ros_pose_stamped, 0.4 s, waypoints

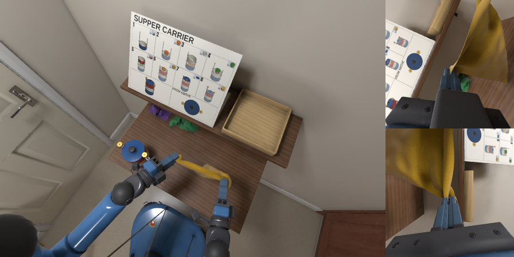R 434 -123 309, 94 28 -19, 16 15 98, 4. L 434 89 310, 90 -36 -26, -36 -25 -90, 2. Base. Camera 293 -51 1037, 36 17 -92, 47 -88 2
right_pose: {position: {x: 0.4338, y: -0.1227, z: 0.3093}, orientation: {x: 0.431, y: 0.641, z: 0.489, w: 0.405}}
right_gripper: {position: 0.0037}
left_pose: {position: {x: 0.4341, y: 0.0889, z: 0.3102}, orientation: {x: -0.559, y: 0.562, z: -0.559, w: 0.243}}
left_gripper: {position: 0.0017}
base: {forward: 0.0000, left: 0.0000, turn_left: 0.000}

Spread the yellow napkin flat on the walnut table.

right_pose: {position: {x: 0.4236, y: -0.1229, z: 0.3065}, orientation: {x: 0.479, y: 0.663, z: 0.492, w: 0.298}}
right_gripper: {position: 0.0029}
left_pose: {position: {x: 0.4211, y: 0.0896, z: 0.3076}, orientation: {x: -0.571, y: 0.578, z: -0.551, w: 0.191}}
left_gripper: {position: 0.0000}
base: {forward: 0.0000, left: -0.0001, turn_left: 0.000}
